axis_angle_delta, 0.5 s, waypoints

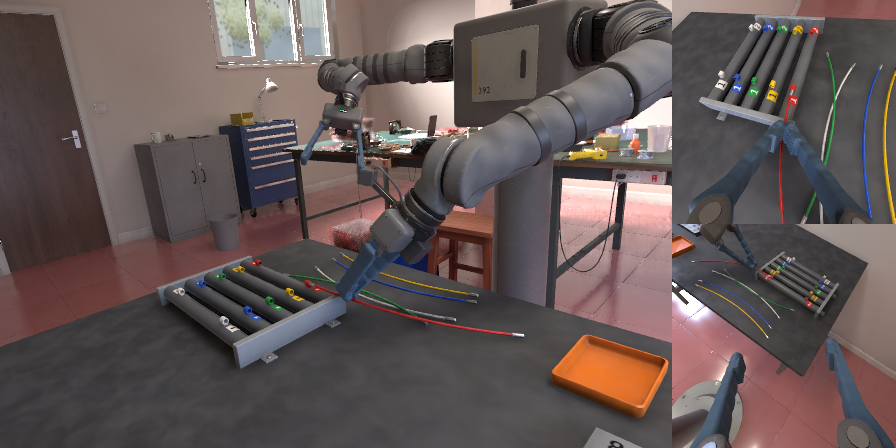R 512 -178 191, 58 37 -73, 73 -64 25, 124. L 735 156 51, 36 -58 -73, -93 -28 -23, 0. Camera 1086 655 339, -54 -79 -28, -81 58 -9

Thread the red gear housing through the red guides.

right position: 0.0 0.0 0.0
left position: 0.0 0.0 0.0
